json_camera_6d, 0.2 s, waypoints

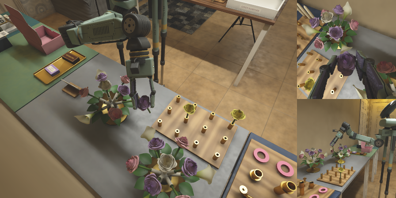R -15 12 603, 9 96 28, -98 3 19, 45. Base. Camera 737, -3 -61 -79
{"arm": {"position": [-0.015, 0.012, 0.603], "rotation": [-0.176, 0.288, -0.941, -0.981, 0.034, 0.193], "gripper": 0.045}, "base": [0.000, 0.000, 0.000]}

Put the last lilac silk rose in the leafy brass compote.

{"arm": {"position": [-0.116, -0.006, 0.596], "rotation": [-0.318, 0.469, -0.824, -0.941, -0.045, 0.337], "gripper": 0.043}, "base": [0.000, 0.000, 0.000]}
